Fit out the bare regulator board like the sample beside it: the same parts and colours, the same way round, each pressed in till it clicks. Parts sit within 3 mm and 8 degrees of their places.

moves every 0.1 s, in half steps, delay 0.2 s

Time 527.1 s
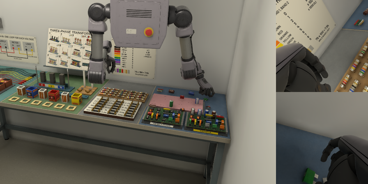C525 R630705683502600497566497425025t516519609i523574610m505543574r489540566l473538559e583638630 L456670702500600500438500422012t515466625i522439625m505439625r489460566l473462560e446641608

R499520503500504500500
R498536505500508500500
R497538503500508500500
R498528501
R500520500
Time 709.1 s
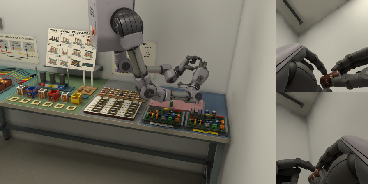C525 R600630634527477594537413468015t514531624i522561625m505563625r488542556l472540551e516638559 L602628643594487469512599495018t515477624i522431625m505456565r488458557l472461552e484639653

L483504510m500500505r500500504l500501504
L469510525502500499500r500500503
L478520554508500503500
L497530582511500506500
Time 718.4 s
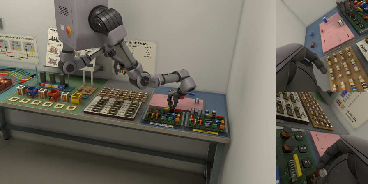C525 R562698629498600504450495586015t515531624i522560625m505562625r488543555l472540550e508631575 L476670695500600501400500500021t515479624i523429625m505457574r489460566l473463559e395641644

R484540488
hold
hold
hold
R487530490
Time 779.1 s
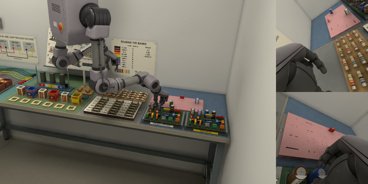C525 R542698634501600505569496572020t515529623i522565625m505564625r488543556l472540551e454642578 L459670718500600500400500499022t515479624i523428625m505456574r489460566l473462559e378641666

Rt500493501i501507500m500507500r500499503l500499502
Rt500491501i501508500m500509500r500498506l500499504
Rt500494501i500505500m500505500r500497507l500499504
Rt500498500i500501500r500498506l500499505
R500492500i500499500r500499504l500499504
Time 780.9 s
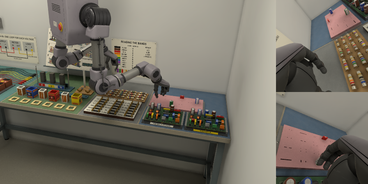C525 R542681634500600505569496572035t515522624i523572625m505572625r489540566l473537559e454642578 L459670718500600500400500499022t515479624i523428625m505456574r489460566l473462559e379641666

B522472545
B528465556
B532461564
B536456572
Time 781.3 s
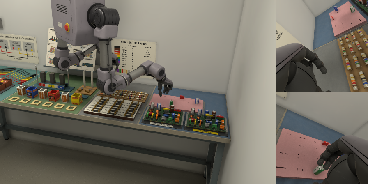C525 R550682643500600505563496578035t515522624i523572625m505572625r489540566l473537559e468642579 L459670718500600500400500490022t515479624i523428625m505456574r489460566l473462559e384641660

B538455575
B537455574
B537456574
B534459569
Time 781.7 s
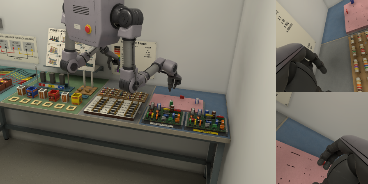C525 R566681665499600504545496589035t515522624i523572625m505572625r489540566l473537559e498642586 L462670720500600500405500470022t515479624i523428625m505456574r489460566l473462559e399641648

B530464560
B525469551
B520474542
B513483528
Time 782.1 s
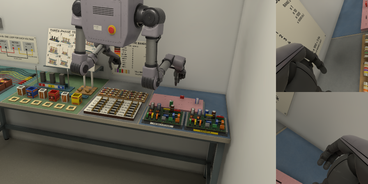C525 R576681690498600504526496597035t515522624i523572625m505572625r489540566l473537559e526642598 L463670723500600500413500451022t515479624i523428625m505456574r489460566l473462559e417641639

B507491514
hold
hold
hold
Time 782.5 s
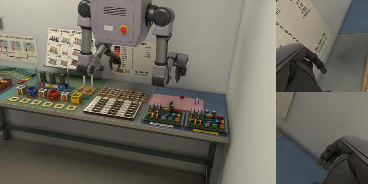C525 R579681701498600504517496599035t515522624i523572625m505572625r489540566l473537559e537642606 L463670724500600500418500443022t515479624i523428625m505456574r489460566l473462559e425641636

hold
R505500496500502500500t500498500i500502500m500501500
R520506476497514497500m500502500
R539512454495528494500
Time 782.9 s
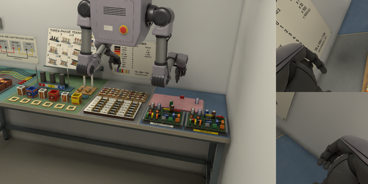C525 R578681701498600504517496598035t515522624i523572625m505572625r489540566l473537559e537642605 L463670724500600500418500443022t515479624i523428625m505456574r489460566l473462559e425641636

R546516442494536492500
R550516440492536493500
R548514441492536493500
R547514444494534492500
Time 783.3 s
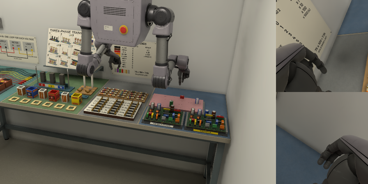C525 R585683693502600501534498594039t515520624i523574625m505574625r489540566l473537559e538642599 L463670724500600500418500443022t515479624i523428625m505456574r489460566l473462559e425641636

R548516441493534490500
R549516443491536491500
R549514443492536493500
R549514443492536493500
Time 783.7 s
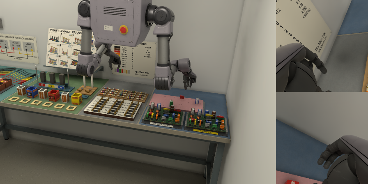C525 R596687680507600495557500582039t515520624i523574625m505574625r489540566l473537559e542640590 L463670724500600500418500443022t515479624i523428625m505456574r489460566l473462559e425641636

R550516440491536491500
R546514446494532492500
R527508468496520495500
hold
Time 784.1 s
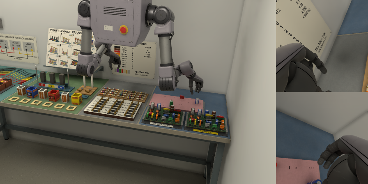C525 R607690667510599487577501564039t515520624i523574625m505574625r489540566l473537559e547638584 L463670724500600500418500443022t515479624i523428625m505456574r489460566l473462559e425641636

R501500502
hold
R500504500
R496524502500498500500
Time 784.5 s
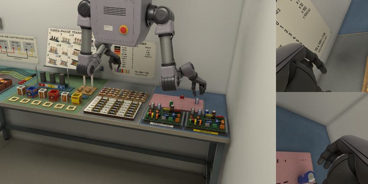C525 R610691663510598484582500557039t515520624i523574625m505574625r489540566l473537559e549638583 L463670724500600500418500443022t515479624i523428625m505456574r489460566l473462559e425641636

R497542503500494500500
R499540503
R500530500
R498514501
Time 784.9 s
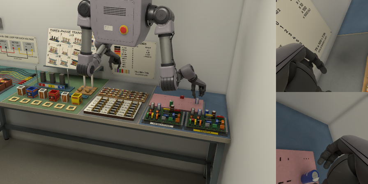C525 R610695663511598484581500558039t515520624i523574625m505574625r489540566l473537559e548638584 L463670724500600500418500443022t515479624i523428625m505456574r489460566l473462559e425641636

hold
R500500500
Rt500501500i500499500m500499500
Rt500504500i500496500m500496500
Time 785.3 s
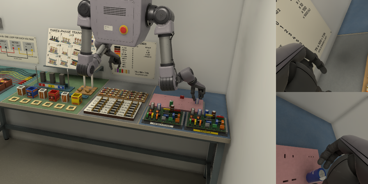C525 R610699663511598485581500559039t515520624i523574625m505574625r489540566l473537559e547639585 L463670724500600500418500443022t515479624i523428625m505456574r489460566l473462559e425641636

hold
Ri500496500m500496500
Rt500503500i500496500m500496500
Ri500496500m500496500
Rt500503500i500496500m500496500
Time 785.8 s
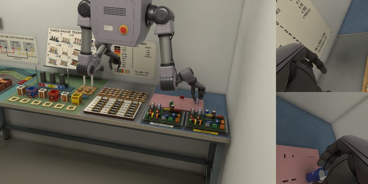C525 R610700663511598485581500559031t515524624i523570625m505570625r489540566l473537559e547638585 L463670724500600500418500443022t515479624i523428625m505456574r489460566l473462559e425641636

Rt500503500i500496500m500496500
Ri500496500m500496500
Rt500503500i500496500m500496500
Rt500503500i500498500m500501500
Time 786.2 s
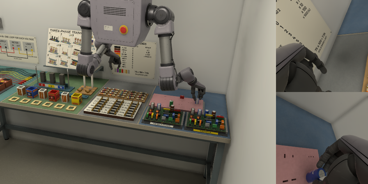C525 R610700663511598485581500559023t515527624i522565625m505565625r489540566l473537559e547638585 L463670724500600500418500443022t515479624i523428625m505456574r489460566l473462559e425641636

Rt501506499i500497499m500497499
Rt503523492i499489496m500489495r500500498l500500498
Rt504535484i499481492m500482491r500500497
Rt503528489i499485495m500486494l500500497
Rt503528489i499484495m500485494r500500497
Rr500500497l500500498
Ri499484494l500500498
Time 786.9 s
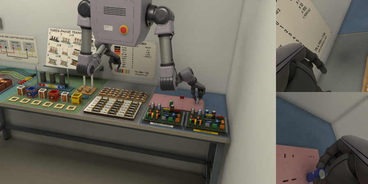C525 R610700663511598485581500559016t515531623i522562625m505562624r489540563l473537557e547638585 L463670724500600500418500443022t515479624i523428625m505456574r489460566l473462559e425641636

Rt504532486i499483493m500484492r500500497l500500498
Rl500501498
R500496500r500501497l500501498
R500494500t504534485i499482493m500483492l500501498
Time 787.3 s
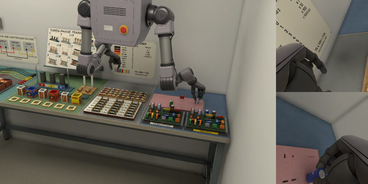C525 R610700663511598485581500559016t515530624i522561625m505562625r489540559l473538554e547638585 L463670724500600500418500443022t515479624i523428625m505456574r489460566l473462559e425641636

R500490500t504535483i498481492m500482491l500501498
R500488500t505539480i498478490m500480489r500501499
Rl500501499
R503488501r500501499l500501499
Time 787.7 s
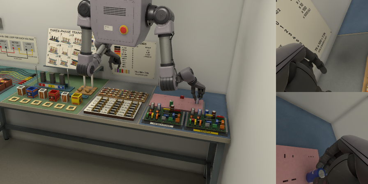C525 R610699663511598484581501559016t515531623i522562625m505562625r488541557l472539552e547638585 L463670724500600500418500443022t515479624i523428625m505456574r489460566l473462559e425641636

Rr500501499
hold
R502488504t505540479i498477490m500478488
R507484510t505541478i498476489
R510478517m500477487
R512476521t505542477
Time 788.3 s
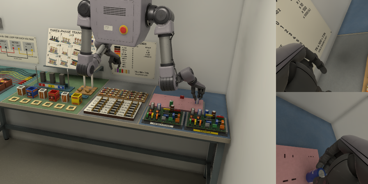C525 R610699663511598484581501559016t515531624i522562625m505562625r488543556l472540551e547638585 L463670724500600500418500443022t515479624i523428625m505456574r489460566l473462559e425641636

R511474526
R512472527t506543477m500479488
R513472529
R513472529
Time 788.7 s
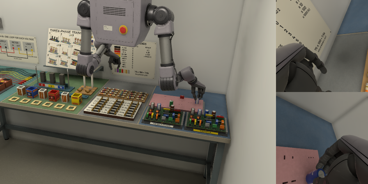C525 R610699664510598483581502558015t514530624i522560625m505561625r488543556l472540551e548639587 L462670723500600500418500443022t515479624i523428625m505456574r489460566l473462559e425641636

hold
hold
R511472524
hold
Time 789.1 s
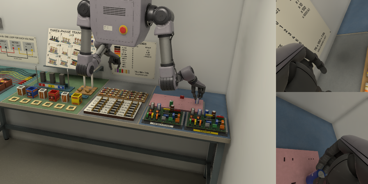C525 R610699665509598482581503558015t514530624i522559625m505561626r488543556l472540551e548639588 L462670723500600500418499443022t515479624i523428625m505456574r489460566l473462559e425641636

hold
R510478522495498498500
R509482520487498499500
R508484523481498502500
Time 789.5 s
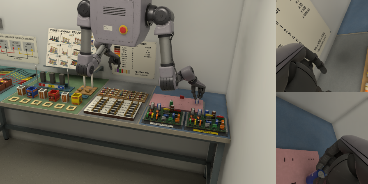C525 R610699665509598482581503558015t514530624i522559625m505561626r488543556l472540551e548639588 L462670723500600500418499443022t515479624i523428625m505456574r489460566l473462559e425641636

R509486525481498502500
R508486527482498504500
R509486529484498503500
R509488529484498503500
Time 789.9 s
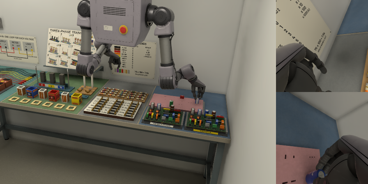C525 R610699665507595469581513557015t514529624i521558624m505560625r488543556l472540551e548641596 L462670723500600500418500443022t515479624i523428625m505456574r489460566l473462559e425641636

R508486532484498503500
Rt507546475i499482492
hold
hold
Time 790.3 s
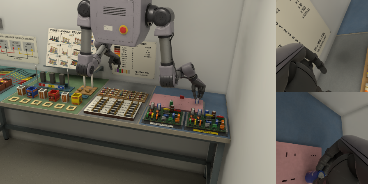C525 R611699666504590456580523555015t514527625i521556623m505559624r488543556l472540551e549641604 L462670723500600500418500443022t515479624i523428625m505456574r489460566l473462559e425641636

hold
R507482530
R509480535
R509478540502500499500
R510476542
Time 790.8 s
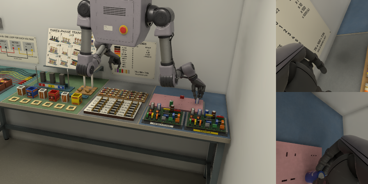C525 R611699666504589455580524555016t514527625i521556623m505558624r488543556l472540551e549641605 L462670723500600500418500443022t515479624i523428625m505456574r489460566l473462559e425641636

R512472545
R512472547
R513472544
Rt508545476i499491497m500485493
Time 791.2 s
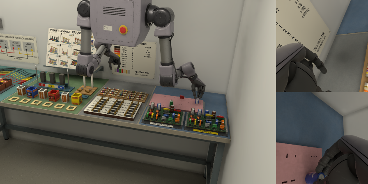C525 R611699667504589454580525555014t513525625i521552622m505557624r488543556l472540551e550641607 L462671722500600500418499443022t515479624i523428625m505456574r489460566l473462559e425641636

Rt508533480i499488495
Rt502493504i501511505m500509506r500497511l501498509
Rt502496504i501508504m500506505
Rt502500503i500505504m500502504
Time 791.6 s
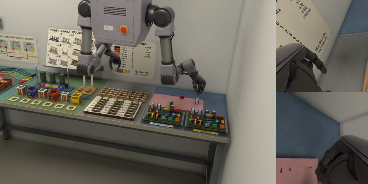C525 R612696673504590456580523555000t513543620i521547621m505549620r488543556l472540551e551641610 L463670724500600500418500443022t515479624i523428625m505456574r489460566l473462559e425641636

Rt501503501
Rt501500500i500499500m500501500
R500492496503492503500t500493500i500505500m500507500
R498480490509480509500t500490500i501509500m500510500
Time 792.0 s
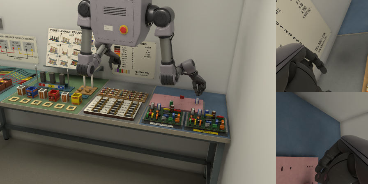C525 R612696673504590456580523555000t515541624i521554626m505552625r489540566l473538559e550641610 L463670724500600500418500443022t515479624i523428625m505456574r489460566l473462559e425641636

R497480484512472512500t500488500i501511500m500511500
R497488484515468515500t500488500i501511500m500511500
R497496484515468515500t500488500i501511500m500511500
R497498484515468515500t500491500i501509500m500509500
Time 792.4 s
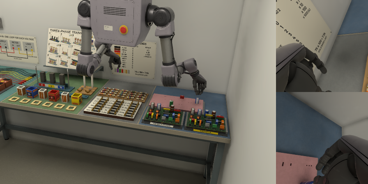C525 R612693671505592461571524566015t515532624i522562625m505562625r489540566l473538560e553641603 L463670724500600500418500443022t515479624i523428625m505456574r489460566l473462559e425641636

R497500484515468515500
R497498484515468515500
R499498483515468515500
R499500483515468515500
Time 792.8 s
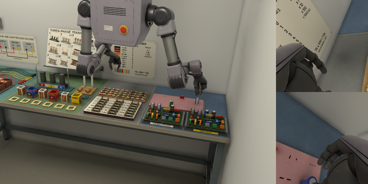C525 R611693668503596473550522584038t515520624i523574625m505574625r489540566l473538560e561636588 L463670724500600500418500443022t515479624i523428625m505456574r489460566l473462559e425641636

R500512485513474514500
R499528487509482509500
R498536490505492506500
R498532495
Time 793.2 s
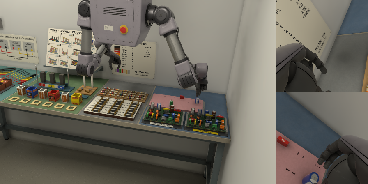C525 R611694665498599483528517595040t515520624i523574625m505574625r489540566l473538560e572629577 L463670724500600500418500443022t515479624i523428625m505456574r489460566l473462559e425641636

R498520496
hold
R502500499
Rt500501500i500499500
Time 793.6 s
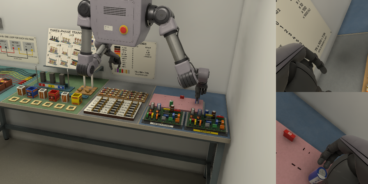C525 R610700664496599485524515596040t515520624i523574625m505574625r489540566l473538560e571629577 L463670724500600500418500443022t515479624i523428625m505456574r489460566l473462559e425641636

R501500502500498500500t500504500i500496500m500497500
Rt500505500i500495500m500496500
Ri500495500m500496500
Rt500504500i500495500m500496500
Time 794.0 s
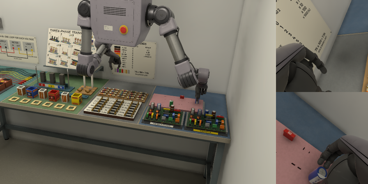C525 R610700664496599485523515596037t515521624i523573625m505574625r489540566l473538560e571629577 L463670724500600500418500443022t515479624i523428625m505456574r489460566l473462559e425641636

Rt500503500i500495500m500496500
Rt500503500i500495500m500496500
Rt500504500i500495500m500496500
Ri500495500m500496500
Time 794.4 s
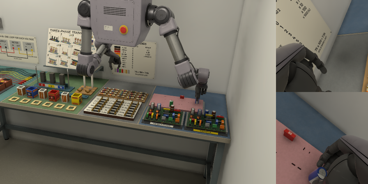C525 R610700664496599485523515596026t515526624i522566625m505568625r489540566l473538560e571629578 L463670724500600500418500443022t515479624i523428625m505456574r489460566l473462559e425641636

Rt500504500i500500499m500496500
Rt500502499i500497499m500499500
Rt502521493i499488496m500492496r500501498l500500498
Rt504536483i498479492m500484491r500500497
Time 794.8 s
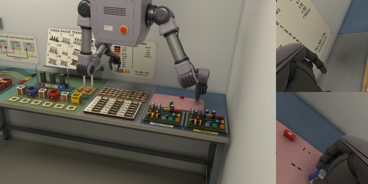C525 R610700664496599485523515596020t515529624i522563626m505564625r489540566l473538560e571629578 L463670724500600500418500443022t515479624i523428625m505456574r489460566l473462559e425641636

Rt506543476i498475489m500479489r500500497l500500497
Rt506542477r500500497
R502498499r500500497l500500498
Rt507541477m500479489r500500497l500500498
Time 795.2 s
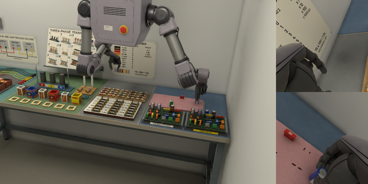C525 R610700664496599485523515596015t514532623i522562625m505563624r489540564l473538557e571629578 L463670724500600500418500443022t515479624i523428625m505456574r489460566l473462559e425641636

Rr500500497l500500498
Rr500501497l500500498
hold
Rr500501498l500501498
